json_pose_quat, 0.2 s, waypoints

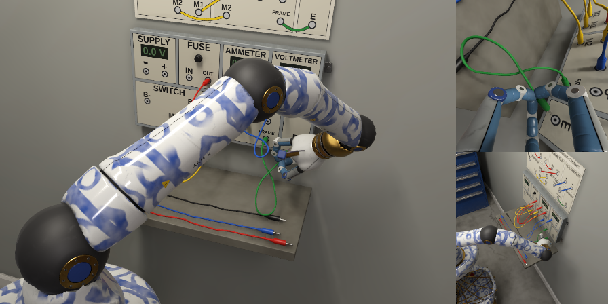R 649 -175 931, 41 65 -64, 81 7 58, 0, tips 0 0 132, 10 6 133, -10 6 132. Base. Camera -290 -312 1456, 85 25 -47, 30 -95 5
{"arm": {"position": [0.649, -0.175, 0.931], "rotation": [0.030, -0.537, -0.730, -0.421], "gripper": 0.000, "thumb": [0.000, 0.000, 0.132], "index": [0.010, 0.006, 0.133], "middle": [-0.010, 0.006, 0.132]}, "base": [0.000, 0.000, 0.000]}

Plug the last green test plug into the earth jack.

{"arm": {"thumb": [0.000, 0.003, 0.130], "index": [0.006, 0.003, 0.129], "middle": [-0.006, 0.004, 0.130]}}
